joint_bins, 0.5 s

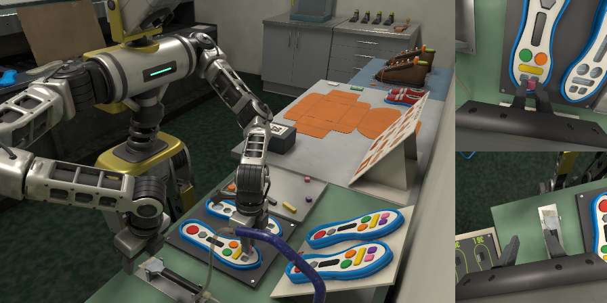R joints 91 65 -112 112 -86 83 -140, 326 -306 926, -29 -3 -96, -8 100 0, 50. L joints 59 -6 -74 60 54 -90 66, 456 -71 860, 0 0 -100, -8 100 0, 17. Torso joints 478. Base. Camera 806 -603 1512, -53 68 -51, 79 61 -1

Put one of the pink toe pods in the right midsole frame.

128 128 128 128 128 128 128 116 129 117 127 113 126 131 126 26 128 128 128 128
